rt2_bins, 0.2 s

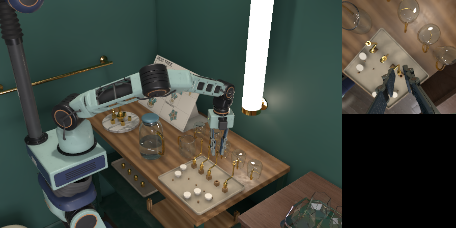R 540 -241 942, -4 1 -100, 87 -49 -4, 24. Base. Camera -392 -1197 1894, 51 70 -51, 80 -59 -2

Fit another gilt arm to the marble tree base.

0 128 128 124 128 128 128 211 128 128 128
